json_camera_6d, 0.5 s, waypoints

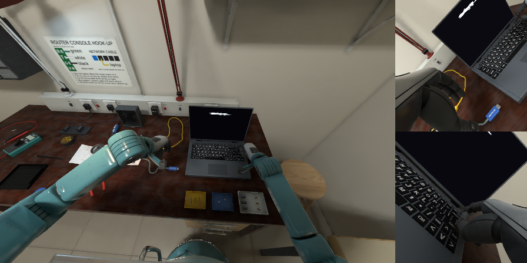R 240 126 682, 2 46 89, 5 -89 46, 0, tips 33 78 94, 29 110 121, 5 40 64. L -135 102 536, 0 69 73, -23 71 -67, 50, tips 15 -14 125, 21 -79 125, 4 -79 125. Base. Head 3 47. Camera 1344, 0 -69 -73
{"right": {"position": [0.240, 0.126, 0.682], "rotation": [-0.998, -0.040, 0.041, 0.054, -0.887, 0.458], "gripper": 0.000, "thumb": [0.033, 0.078, 0.094], "index": [0.029, 0.110, 0.121], "middle": [0.005, 0.040, 0.064]}, "left": {"position": [-0.135, 0.102, 0.536], "rotation": [0.973, 0.168, -0.157, -0.230, 0.708, -0.668], "gripper": 0.050, "thumb": [0.015, -0.014, 0.125], "index": [0.021, -0.079, 0.125], "middle": [0.004, -0.079, 0.125]}, "base": [0.000, 0.000, 0.000], "head": [0.060, 0.815]}

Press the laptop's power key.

{"right": {"position": [0.240, 0.124, 0.675], "rotation": [-0.998, -0.040, 0.041, 0.054, -0.887, 0.459], "gripper": 0.000, "thumb": [0.033, 0.078, 0.094], "index": [0.029, 0.110, 0.122], "middle": [0.005, 0.040, 0.065]}, "left": {"position": [-0.135, 0.102, 0.537], "rotation": [0.973, 0.168, -0.157, -0.230, 0.708, -0.667], "gripper": 0.050, "thumb": [0.015, -0.014, 0.125], "index": [0.021, -0.079, 0.125], "middle": [0.004, -0.079, 0.125]}, "base": [0.000, 0.000, 0.000], "head": [0.058, 0.815]}
